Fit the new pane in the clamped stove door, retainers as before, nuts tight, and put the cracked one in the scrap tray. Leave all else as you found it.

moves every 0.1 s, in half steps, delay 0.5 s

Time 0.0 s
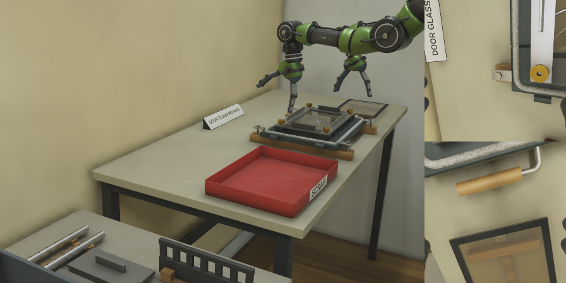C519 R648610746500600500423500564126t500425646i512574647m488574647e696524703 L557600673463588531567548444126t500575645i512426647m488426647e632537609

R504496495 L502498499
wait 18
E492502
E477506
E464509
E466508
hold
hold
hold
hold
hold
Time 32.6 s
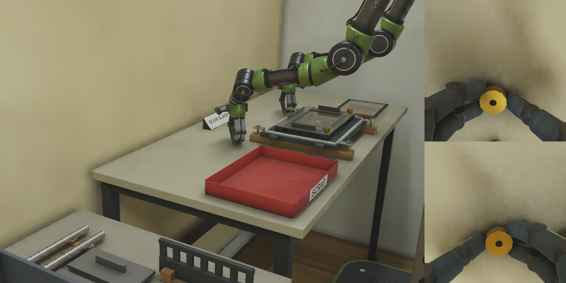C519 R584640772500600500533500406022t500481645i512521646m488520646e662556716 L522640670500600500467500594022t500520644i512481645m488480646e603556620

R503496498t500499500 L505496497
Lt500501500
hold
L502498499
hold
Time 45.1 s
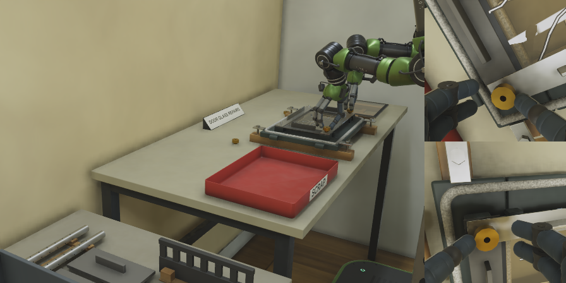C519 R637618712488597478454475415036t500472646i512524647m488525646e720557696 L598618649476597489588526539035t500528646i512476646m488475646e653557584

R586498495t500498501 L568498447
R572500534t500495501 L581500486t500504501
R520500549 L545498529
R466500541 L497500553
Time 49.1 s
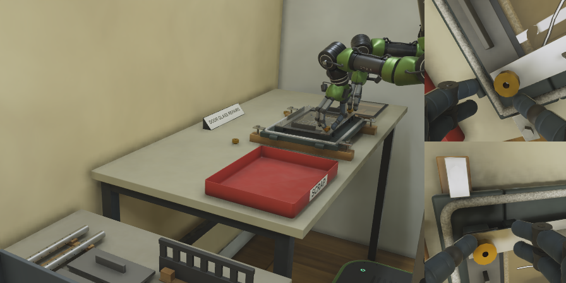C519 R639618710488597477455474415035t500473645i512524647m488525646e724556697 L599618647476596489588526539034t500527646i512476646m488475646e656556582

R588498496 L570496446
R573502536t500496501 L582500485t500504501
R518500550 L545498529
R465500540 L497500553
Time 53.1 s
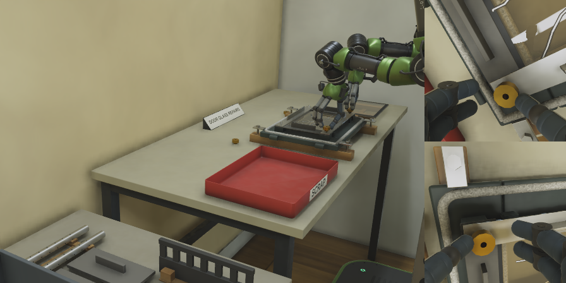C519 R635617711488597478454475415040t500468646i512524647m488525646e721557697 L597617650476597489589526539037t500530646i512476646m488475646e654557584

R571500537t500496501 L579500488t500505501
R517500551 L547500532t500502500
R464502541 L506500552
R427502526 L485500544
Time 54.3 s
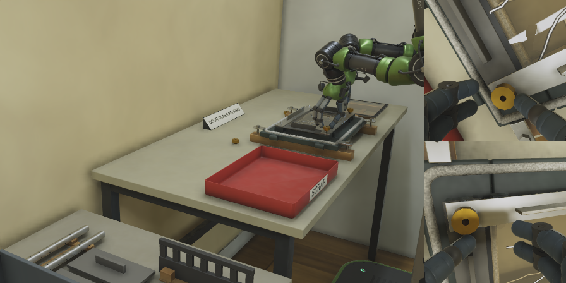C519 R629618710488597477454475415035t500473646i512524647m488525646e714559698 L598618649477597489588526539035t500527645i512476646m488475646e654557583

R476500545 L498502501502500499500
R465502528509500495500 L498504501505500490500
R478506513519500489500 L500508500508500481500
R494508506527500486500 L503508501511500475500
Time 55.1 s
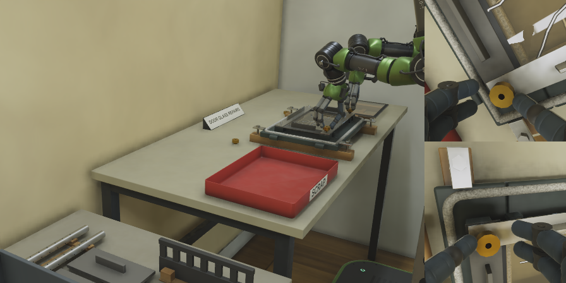C519 R638618712489597480454477414034t500473645i512524647m488525646e722556697 L599618649480597491589522539033t500526646i512476646m488475646e654557584

R500502500507498496500i500495500m500496500 Lt500496500i500503501m500505500
Rt500509498i500494498m500493498 L502500499501498497500t500498501
R502500499500490500500t500503500i500497500m500497500 L502500499500490500500t500497501i500503501m500504501
R502500499500452500500t500506500m500501500 L502500499498452501500t500497499i500503499m500503499
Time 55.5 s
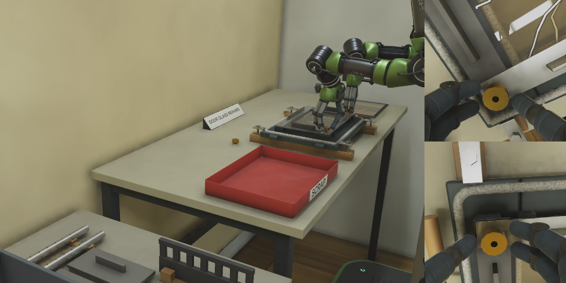C519 R638620713498600495453495412030t500473645i512521647m488520647e717558701 L600620649495600498591505540030t500525645i512478646m488478647e654558589

R503500501500410500500t500509497i500492497m500491497 L500500500498410501500t500484493i500514495m500513495
R501500502500380500500t500517493i500485494m500484494 L501500502500378500500t500472485i500522490m500522490
R502498499500368500500t500517492i500484493m500483493 L500500500501366502500t500471484i500522490m500521490
R499498498501364502500t500519491i500483493m500481492 L500498500501364502500i500523490m500521491
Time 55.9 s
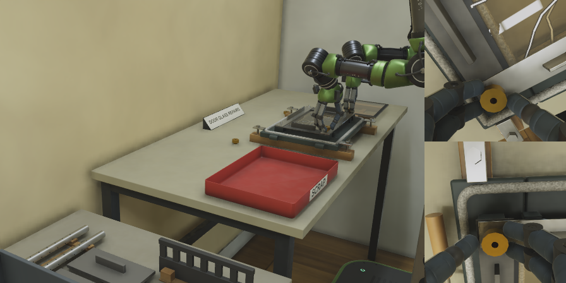C519 R638620713500600500454500411021t500477645i512515646m488516646e715558703 L600620649500600500591500541021t500519645i512481647m488483647e654558592

R499498498499366503500t500521489i500481491m500478490 L499498498501366502500i500524489m500521490
R499496498499378503500t500524488i500479490m500476489 L498496497501380502500t500472484i500526488m500522489
R499494498499394503500t500527486i500477489m500474487 L498496497502394503500t500471484m500522489
R498492497500410504500 L498494497502410503500
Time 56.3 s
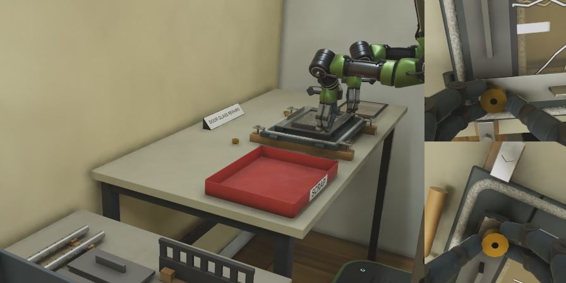C519 R638620713501600499505499400016t500481644i512513645m488515646e722556704 L600620650500600499557501582014t500516644i512483646m488486645e660556589

R496494498500440504500 L498494497502440503500
L499496498
R497496499501490502500 Lt500473486i500524489m500521490
hold
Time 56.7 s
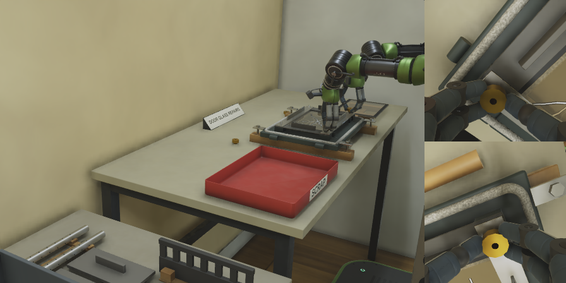C519 R638620713502600499574498433014t500482643i512512645m488514646e734551702 L600620650501600499483501599014t500516643i512483646m488487645e667551579

Lt500472485i500526488m500522490
L499498498500500500500
R497492499 L496492498t500474486i500524489m500520490
R494484506498504501500 L490486499t500479491i500519492m500516494
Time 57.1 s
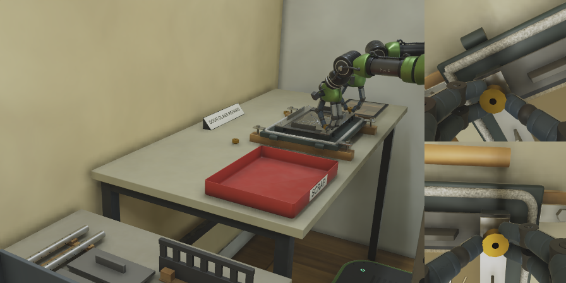C519 R638620713500600500592500461014t500482643i512512645m488514646e738549694 L600619650500600500451500587014t500516643i512483646m488487645e665549571

R481474526500512500500 L467474504500502500500t500480491m500515494
R464468549500522500500 L438468509500504500500t500481492
R444476578500534500500 L405474513500506500500i500518493
R431486598500542500500 L381488516500508500500
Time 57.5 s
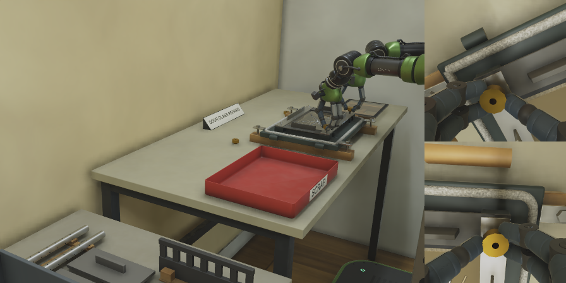C519 R638619713500600500593500462014t500482643i512512645m488514646e738549694 L600619650500600500451500587014t500516643i512483646m488486645e665549571

R423498609500546500500 L368500517500510500500
R421504613502548499500 L363504517498510501500
R421508613502548499500 L363506517498510501500
R423510612502548499500 L366508518500510500500
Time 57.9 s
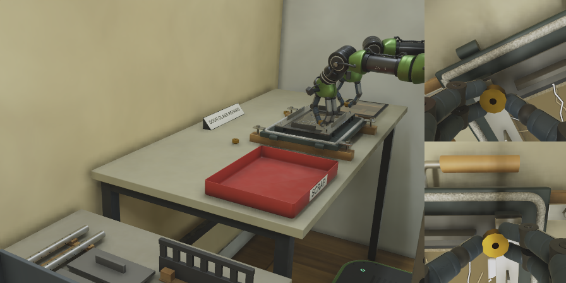C519 R634615718500600500589500454014t500482643i512512645m488514646e734550692 L593615650500600500452500588014t500516644i512483646m488486646e665550576

R427520607500548500500 L371520515500510500500t500478489i500521490m500517492
R429534603500546500500t500526487i500477488m500474486 L376534514500510500500t500475487i500523489m500520491
R434552596503542501500 L384552514500510500500t500474487i500524489
R439566588503538501500 L393566513501508502500t500473486i500525488m500521490
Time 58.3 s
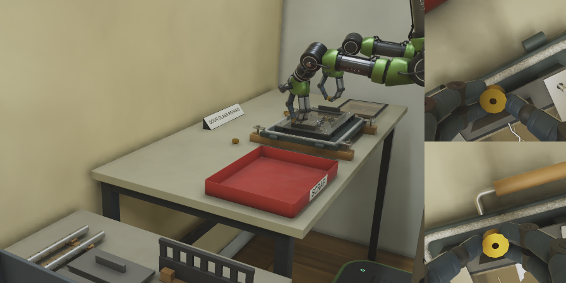C519 R620615737500600500573500432014t500482643i512512645m488514646e715558691 L570615654500600500457500591014t500516644i512483646m488486646e655558593

R452576571503530501500 L415578509499506503500
R465580551503522501500 L439580507499504503500
R483572526501514502500 L469572502
R495558510t500520491i500482491m500480490 L488556500t500480491i500519492m500516493
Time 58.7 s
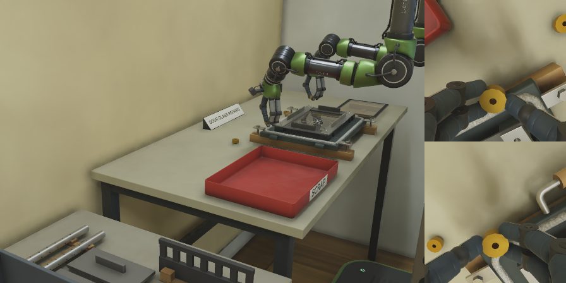C519 R607620756500600499550499414014t500482643i512512645m488514646e694562699 L547620656501600500463500593014t500516643i512483646m488486646e636562605

R503538501t500507498i500494498m500493498 L499536498501500502500t500493497i500507498m500506498
Rt500499500i500501500m500501500 L502518499t500501500i500499500m500499500
R502506499t500498500i500502500m500502500 Lt500502500i500498500m500498500
Rt500498500i500503500m500503500 Lt500503500i500497500m500497500
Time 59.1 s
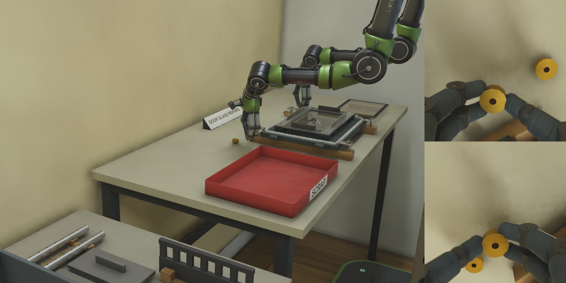C519 R598633769501600500534500406014t500482643i512512645m488513646e678561708 L532633658501600499467501594014t500516643i512483646m488486646e619561612

Rt500497500i500504500m500503500 Lt500503500i500496500m500496500
Rt500492501i500513500m500511500 Lt500509501i500493500m500489500
Rt500491501m500509500 Lm500491500
Rt500495502i500509501 Lt500506501
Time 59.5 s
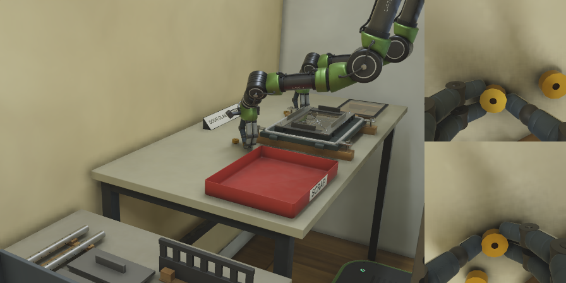C519 R598640769500600500533500405017t500480643i512513646m488515646e675560710 L532640658500600500467500594017t500518644i512482647m488485646e615560613

Rt500500501
R503498498t500502501 L503498498t500501501
hold
hold
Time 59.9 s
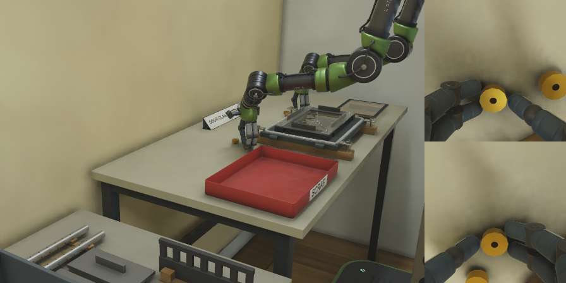C519 R598640769500600500533500405029t500474644i512520646m488521646e675560710 L531640658500600500467500594029t500523644i512476647m488478646e615560613

hold
R502484499 L503484501
R501464497500498500500t500504500i500496500m500497500 L503464498500502500500
R499436487500496500500t500507500i500493500m500494500 L511436491500508500500
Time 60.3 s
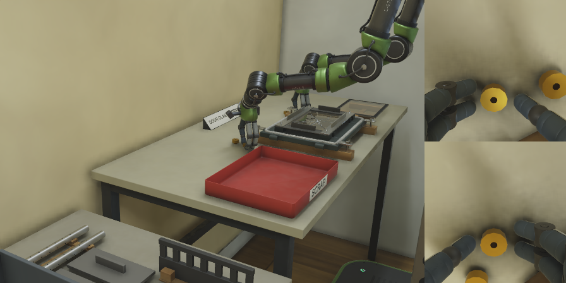C519 R598640769500600500533500405037t500472645i512527647m488526646e675560710 L532640658500600500467500594037t500527645i512474647m488474646e615560613

R496412474499492498500t500509498i500493499m500494499 L522412482497514499500t500496500i500504500m500503501
R492398456499486498500t500502500i500497500m500498500 L535398469495524499500t500495500i500505500m500504501
R487396440497482499500t500504500i500495500m500496500 L547396458492534498500t500495500
R482414420496476498500m500497501 L560410445490548499500t500496499i500503499m500503499
R479438403495472496500m500496501 L570428434489556497500t500486495i500510497m500510496
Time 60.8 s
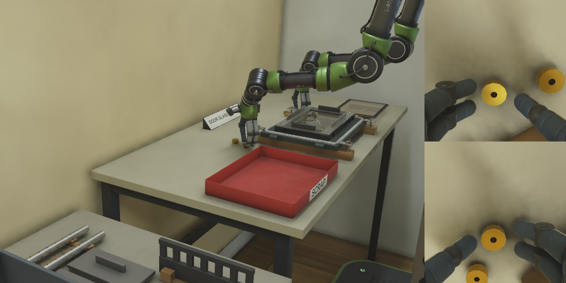C519 R598636769500600500533500406034t500474645i512525647m488525646e676560709 L532636658500600500468500595037t500528646i512473647m488474646e616560613

R473466390495466496500t500506498i500495498m500496499 L575450434489558497500t500499500i500501500m500502500
R472484379493464497500t500518492i500485494m500486494 L567466441490552499500t500502501
R470496373493462497500t500505499i500495499m500495499 L548482459493536500500
R469498371493462497500t500509496i500492497m500491497 L528492476495520499500
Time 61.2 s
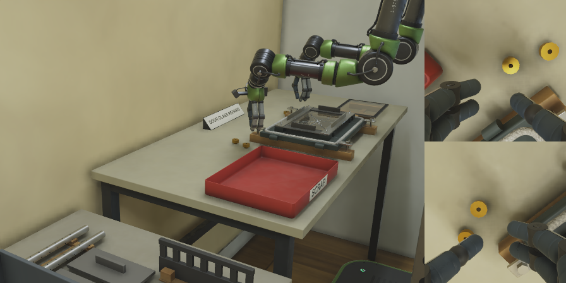C519 R596619761500600499541499409023t500480645i512519647m488520646e680561706 L538619653500600497483503598028t500523646i512478646m488477647e622561610

R469500371493462497500t500489505i500508503m500506503 Lm500499500
R468500374493462497500
R470506376495462496500i500508503m500507503
R472512384495464496500
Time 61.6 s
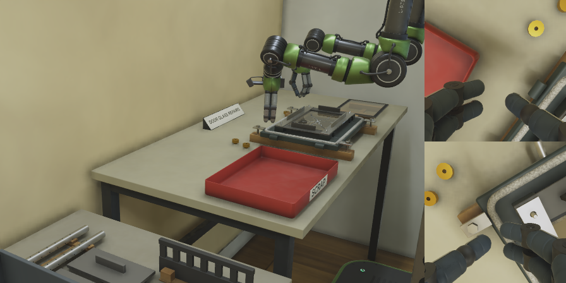C519 R591613741503600497558496419002t500491641i512510644m488512644e682561704 L550611642498600491515509598023t500520645i512480646m488480646e631562607

R481524411495472496500
R489534439496482498500
R496532470
R500526488t500504500i500496500m500496500
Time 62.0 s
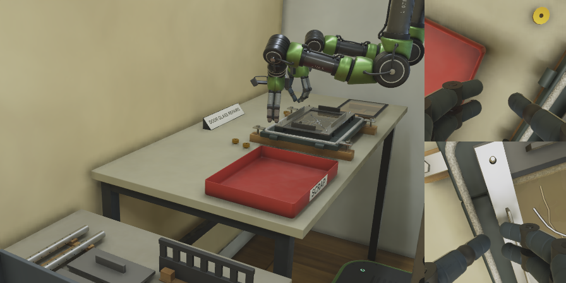C519 R585613719506600495576492435012t500485645i512514646m488514646e682561702 L552610640498599489521511597025t500522645i512479646m488479647e633562607

R502516499t500505500m500495500
R503510501t500505500i500495500m500495500
Rt500505500i500495500m500494500
Rt500505500i500495500m500494500
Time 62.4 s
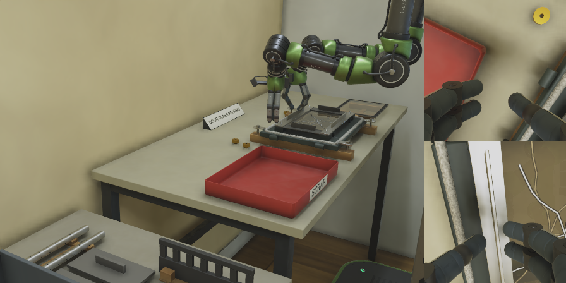C519 R582618704510599495585489448016t500482646i512516646m488516647e678561701 L552610640498599489521511597025t500522645i512479646m488479647e632562607

Rt500505500i500495500m500494500
Rt500505500i500495500m500499499
Rt500501499i500499500m500498499
Rt500514492i500490495m500488494
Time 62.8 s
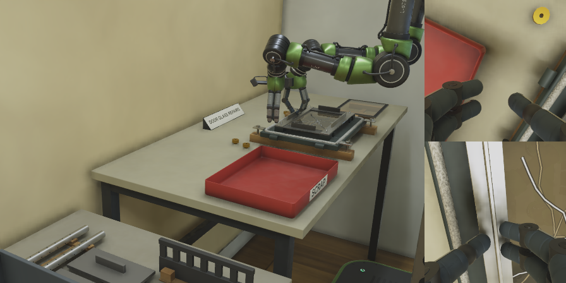C519 R582621703510599494585489448008t500487646i512512646m488512647e678561701 L552610640498599489521511597025t500522645i512479646m488479647e632562607

Rt500526484i500480489m500477489
Rt500533476i500473484m500471483
Rt500532478i500474485
R502496499t500531479
R502490499
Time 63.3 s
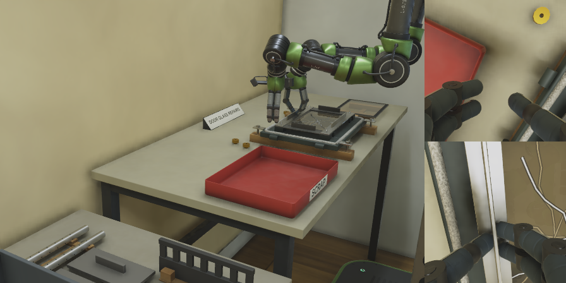C519 R582621703510599494585489448001t500491646i512509647m488509647e678561701 L552610640498599489521511597025t500522645i512479646m488479647e632562607

R502484499i500474485
R502474499
R503468501
R503462501
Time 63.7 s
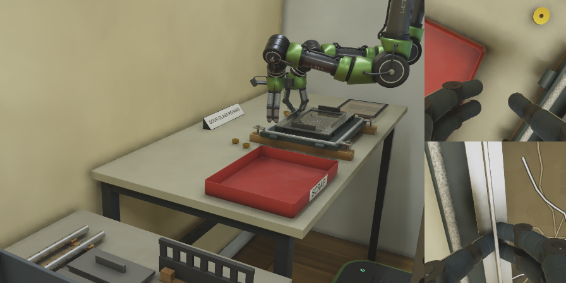C519 R582621703510599494585489448000t500493644i512507646m488507646e678561701 L552610640498599489521511597025t500522645i512479646m488479647e632562607

R503466501
R502476499
hold
hold
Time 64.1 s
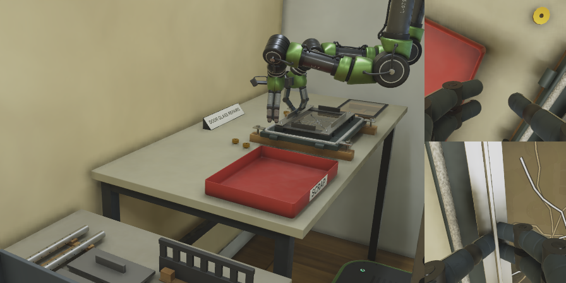C519 R582619703510599494585489448000t500493644i512507646m488507646e678561701 L552610640498599489521511597025t500522645i512479646m488479647e632562607

R501496502
hold
R499496503
R488498512
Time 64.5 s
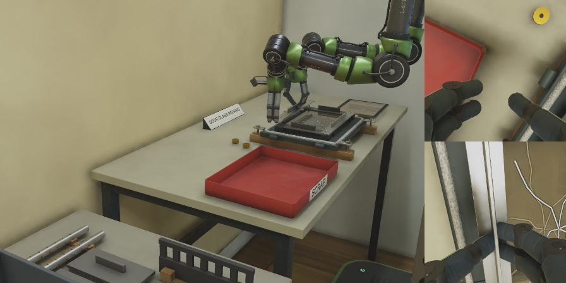C519 R582614703510599494585489448000t500493644i512507646m488507646e678561701 L552610640498599489521511597025t500522645i512479646m488479647e632562607

R472498526
R444498550
R420500569
R405500583
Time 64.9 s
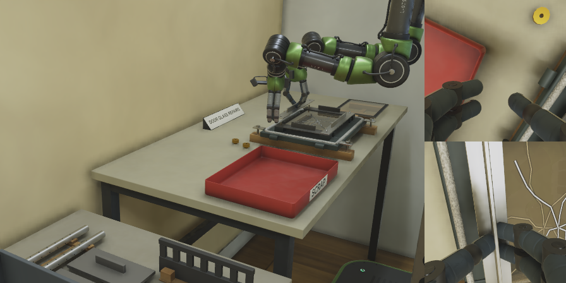C519 R582614703510599494585489448000t500493644i512507646m488507646e678561701 L552610640498599489521511597025t500522645i512479646m488479647e632562607

R401502588t500530480i500473484
R402510585
R409522581
R423546570
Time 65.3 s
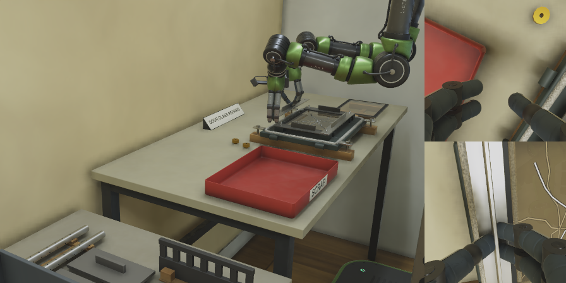C519 R575614709510599494585489448000t500493644i512507646m488507646e673560701 L552610640498599489521511597025t500522645i512479646m488479647e632562607

R438568556
R459584536
R477586521
R492576507
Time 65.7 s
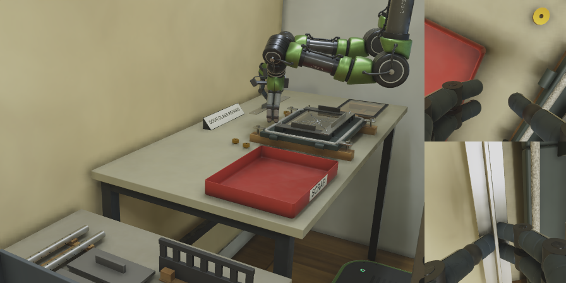C519 R557616724510599494585488448000t500493644i512507646m488507646e655555705 L552610640498599489521511597025t500522645i512479646m488479647e632562607

R501562502t500523487i500479489m500478489
R503538498t500508496i500493497m500492497
Rt500499500i500501500m500501500
R503502498t500498500i500502500m500502500
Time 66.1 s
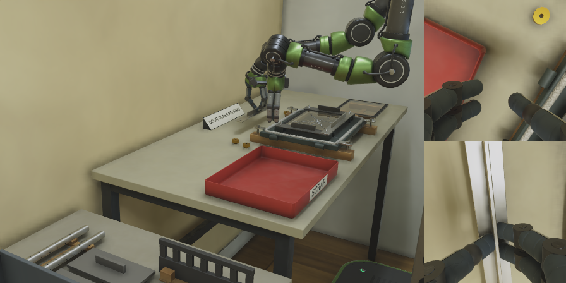C519 R546629733510599494585488448000t500493644i512507646m488507646e638546711 L552610640498599489521511597025t500522645i512479646m488479647e633562607

Rt500497500i500503500m500503500
Rt500497499i500504499m500504499
Rt500490500i500509500m500510500
Rm500509500
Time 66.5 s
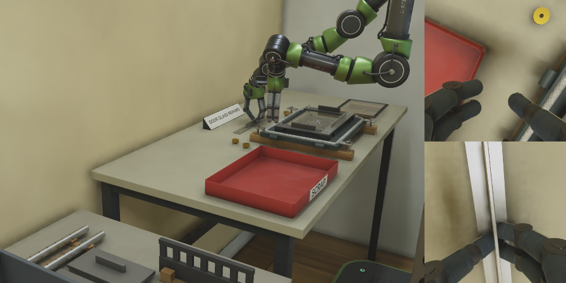C519 R546639734510599494585488448000t500492644i512508646m488508647e629539713 L552610640498599489521511597025t500522645i512479646m488479647e633562607

Rt500493501
hold
Rm500501500
Ri500501500
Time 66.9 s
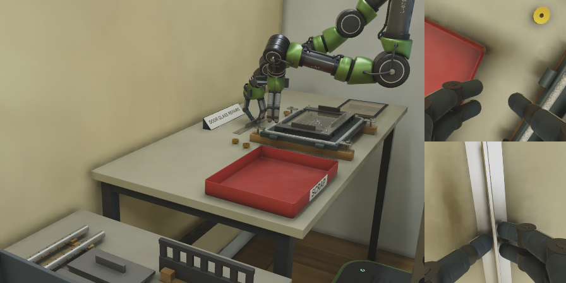C519 R546639734510599494585489448006t500488644i512511646m488511646e629538713 L552610640498599489521511597025t500522645i512479646m488479647e633562607

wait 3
R504482500
R506464499
R513436494
R524414486t500502500i500497500m500497500
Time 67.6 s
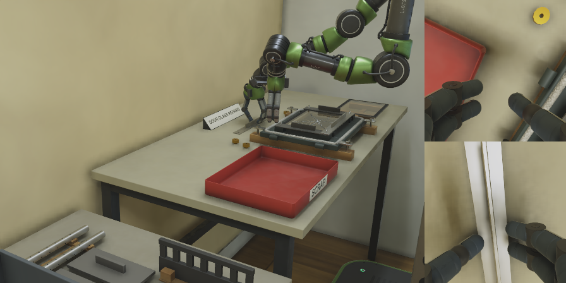C519 R546639734510599494585489448022t500480645i512519647m488519647e629538713 L552610640498599489521511597025t500522645i512479646m488479647e633562607

R540398473t500507498i500494498m500494498
R554398462t500502500i500498500m500498500
R569414451t500509497i500493498m500492498
R582438442t500498501i500502501m500501501
R592466433i500501501
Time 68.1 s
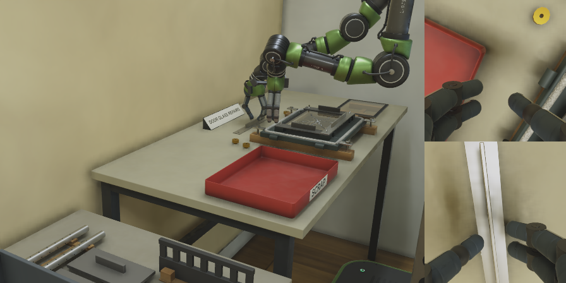C519 R546634734510599494585489448022t500480645i512519647m488519647e634543712 L552610640498599489521511597025t500522645i512479646m488479647e633562607

R601486427
R606496424
R608498423
R610498422
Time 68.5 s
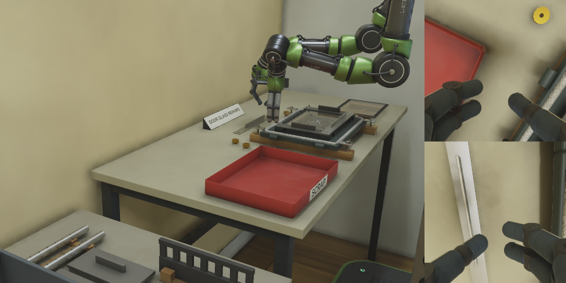C519 R554617728509599495585490448014t500485644i512515646m488515646e650552708 L552610640498599489521511597025t500522645i512479646m488479647e633562607

R608500423
R608500423
R606500424
R606500424
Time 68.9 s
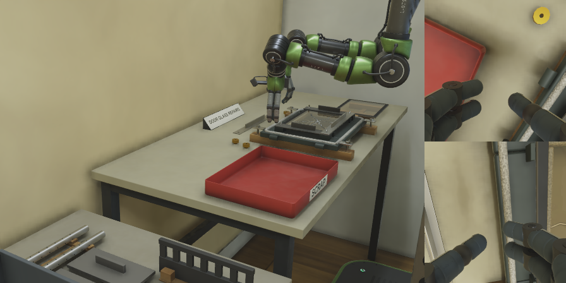C519 R571613716509599495585490448016t500483645i512516647m488516647e667559703 L552610640498599489521511597025t500522645i512479646m488479647e632562607

R606500424
R603506426
R594512432
R574526448
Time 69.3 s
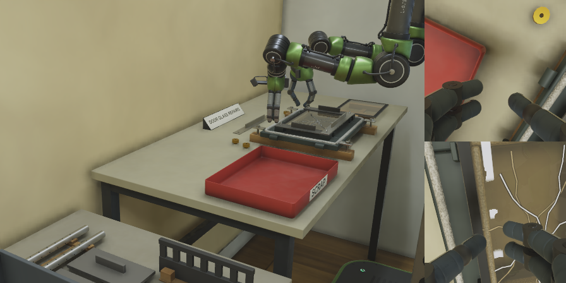C519 R590613702509599495585490448016t500482645i512516647m488516647e686562701 L552610640498599489521511597025t500522645i512479646m488479647e632562607

R549534466
R526534482
R512526493t500503500i500496500m500496500
R503516498t500504500i500495500m500495500
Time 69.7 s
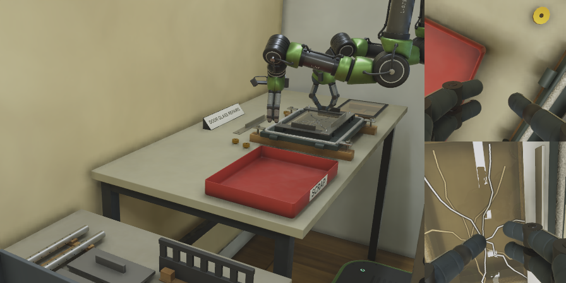C519 R608613689509599495585490448016t500482645i512516647m488516647e701561704 L552610640498599489521511597025t500522645i512479646m488479647e632562607

R502510499t500504500i500495500m500495500
Rt500504500i500495500m500494500
Rt500504500i500495500m500495500
Rt500504500i500495500m500494500
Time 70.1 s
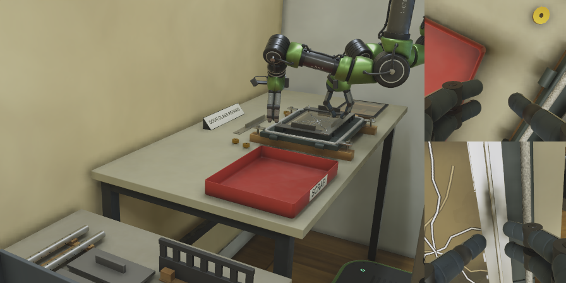C519 R618618681509599495585489448016t500482645i512516647m488516647e708560708 L552610640498599489521511597025t500522645i512479646m488479647e632562607

Rt500504501i500494500m500495500
Rt500502500i500498499m500499499
Rt500512494i500490495m500489495
Rt500524485i500480489m500479489
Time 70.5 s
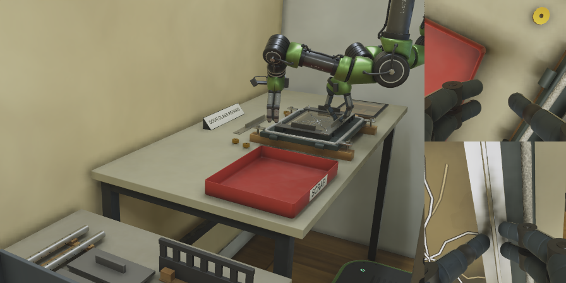C519 R618621681510599494585489448007t500487645i512511647m488511647e708560708 L552610640498599489521511597025t500522645i512479646m488479647e632562607

Rt500532477i500473484m500472483
hold
Rt500530479i500473484m500472483
Rt500529480
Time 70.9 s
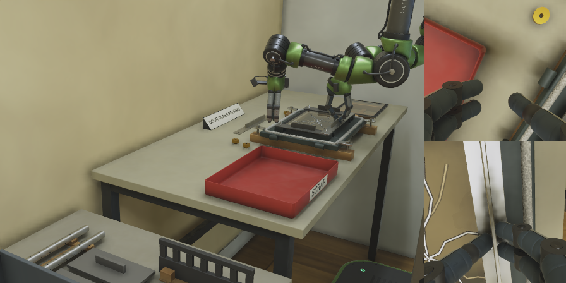C519 R618621681510599494585489448001t500490646i512508648m488508648e708560708 L552610640498599489521511597025t500522645i512479646m488479647e632562607

R502494499
R502488499
R500480500
R502470499
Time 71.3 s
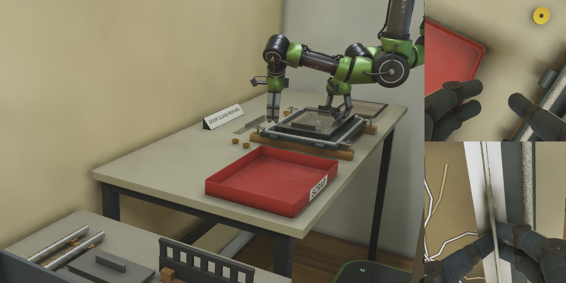C519 R618621681510599494585489448000t500493644i512507646m488507646e708560708 L552610640498599489521511597025t500522645i512479646m488479647e632562607

R502466499
R503464501
R503470501
hold
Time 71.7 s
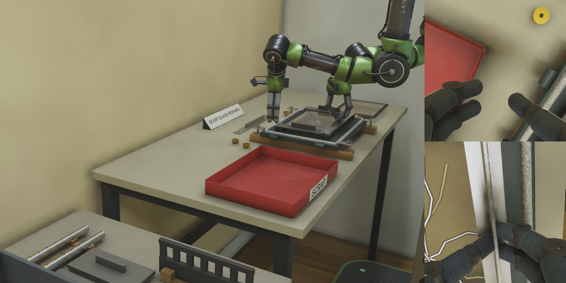C519 R618621681510599494585489448000t500493644i512507646m488507646e708560708 L552610640498599489521511597025t500522645i512479646m488479647e632562607

hold
hold
hold
hold
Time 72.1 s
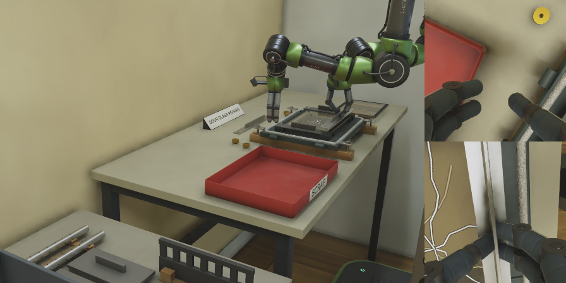C519 R618616681510599494585489448000t500492644i512507646m488507646e708560708 L552610640498599489521511597025t500522645i512479646m488479647e632562607

hold
R499500498
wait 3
R487496510
R471498525
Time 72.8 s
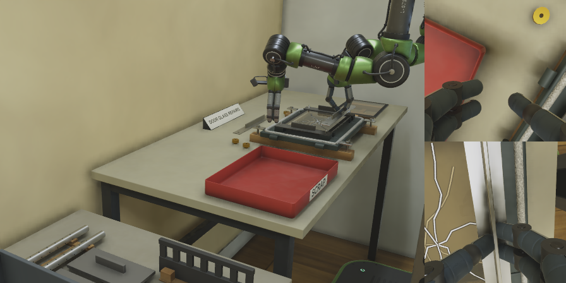C519 R618614681510599494585489448000t500492644i512507646m488507646e708560708 L552610640498599489521511597025t500522645i512479646m488479647e632562607

R442498544
R421498562
R403498572
R399498577
